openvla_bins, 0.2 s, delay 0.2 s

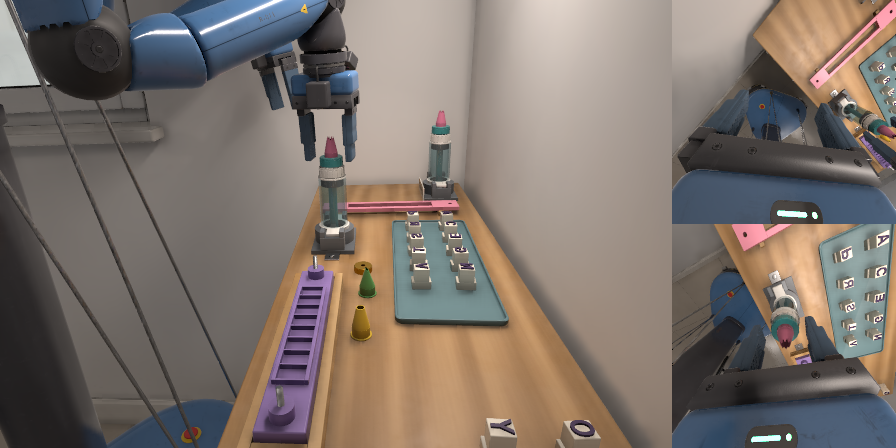R -10 -117 707, 6 91 42, 96 6 -27, 57. L -104 -254 911, 23 90 36, 51 20 -84, 94. Base. Camera 312, -5 -93 -37

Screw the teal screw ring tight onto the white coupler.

119 120 118 152 117 118 244 128 128 128 128 128 128 255 128 128 128
